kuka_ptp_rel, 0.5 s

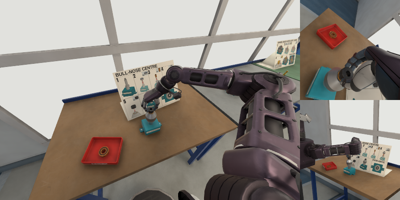R joints 108 63 -106 112 117 -55 -33, 439 -155 165, 0 0 -100, 26 96 0, 24, tips 12 21 104, 20 57 105, 5 58 105, -9 36 47, -18 35 42. Torso joints 619. Base. Camera 129 -32 527, 69 -26 -67, -36 -93 0

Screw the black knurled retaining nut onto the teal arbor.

PTP_REL {A1 8.39, A2 -0.06, A3 -7.31, A4 18.29, A5 -44.45, A6 -3.48, A7 82.73}
GRIP(8.9)
